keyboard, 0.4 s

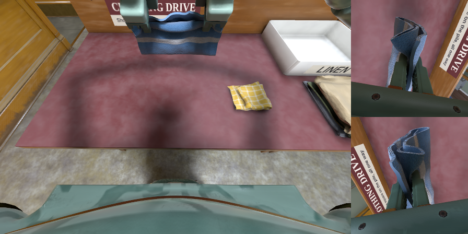R 90 171 394, 1 83 56, -2 56 -83, 10. L -84 176 396, 1 83 56, 2 -56 83, 10. Base. Head 0 62. Camera 405, 0 88 47, 100 0 0

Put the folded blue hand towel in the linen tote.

R> d1 r11 w1 i1 x5 L> r11 w1 i1 x5
